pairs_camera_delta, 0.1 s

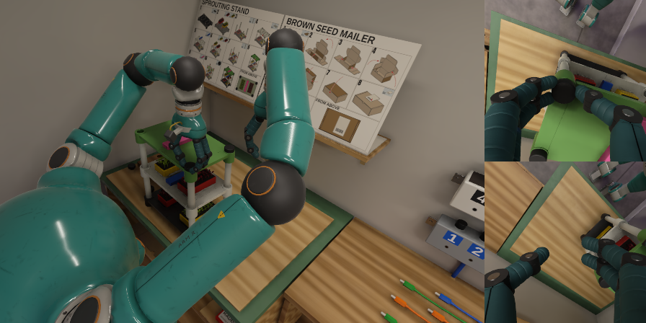R 61 -26 697, -9 82 57, -100 -7 -5, 39, tips 0 -29 145, 12 28 147, -12 28 146. L -136 6 755, -9 82 56, -88 -33 35, 22, tips 0 20 146, 12 -17 147, -12 -20 147. Base. Camera 768, 8 -82 -57

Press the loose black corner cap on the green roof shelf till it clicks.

R: position x=+0 y=+0 z=+0 thumb thumb_x=+0 thumb_y=+0 thumb_z=+0 index index_x=+0 index_y=+0 index_z=+0 middle middle_x=+0 middle_y=+0 middle_z=+0 | L: position x=+0 y=-2 z=-1 rotation rx=+0.0 ry=+0.0 rz=+0.1 grip=-17 thumb thumb_x=+0 thumb_y=-22 thumb_z=-10 index index_x=+0 index_y=+16 index_z=-7 middle middle_x=+0 middle_y=+17 middle_z=-7 | base forward=+0 left=+0 turn_left=+0.0
